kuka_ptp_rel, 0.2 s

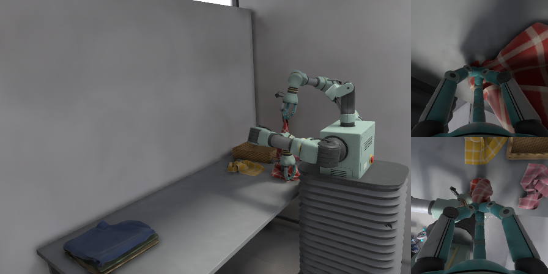R joints 140 47 -104 104 -92 110 -40, 435 -216 1141, 21 16 -96, -45 -86 -24, 1, tips 0 -9 146, 7 3 145, -7 5 146. L joints 97 -3 -107 103 -112 85 60, 373 -96 794, 1 0 -100, 95 -32 1, 0, tips 0 2 145, 5 -5 144, -5 -5 146. Torso joints 254. Base. Camera -368 1459 1492, 64 -73 -24, -76 -64 -8

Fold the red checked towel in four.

R: GRIP(44.1)
L: PTP_REL {A1 1.05, A2 0.21, A3 0.80, A4 0.48, A5 0.81, A6 0.67, A7 -0.24}
L: GRIP(46.7)
